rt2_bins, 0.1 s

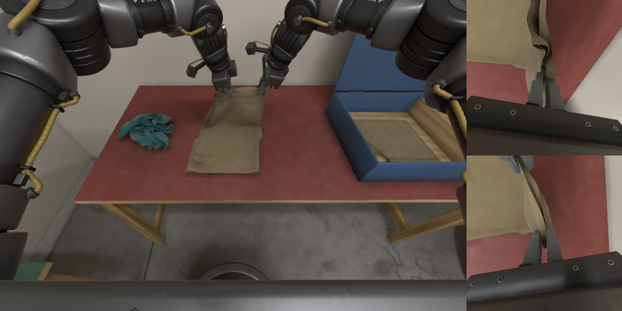R 707 -98 217, 34 24 -91, 94 0 35, 10. L 700 12 214, 34 -23 -91, 94 1 34, 7. Base. Head 0 52. Camera 125 0 577, 62 0 -79, 0 -100 0

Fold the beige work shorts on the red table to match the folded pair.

0 132 128 128 128 128 128 243 132 128 128 128 128 128 246 124 128 128 128 128
